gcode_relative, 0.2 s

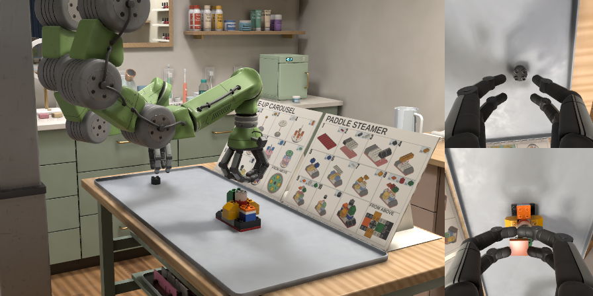R 452 -119 942, 1 1 -100, -100 0 -1, 0, tips 18 -9 131, 18 4 130, -18 21 130, -18 -21 130. L 412 353 880, 1 0 -100, 18 98 0, 43, tips 19 30 146, 18 -30 146, -18 -29 146, -18 29 146. Base. Camera -311 -1339 1348, 48 85 -21, 87 -49 0

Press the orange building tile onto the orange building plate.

T1 G91 G1 X-7.4 Y-30.5 Z-11.6 A0.1 B0.3 C0.6 S0.6
T2 G91 G1 X0.0 Y-0.4 Z0.1
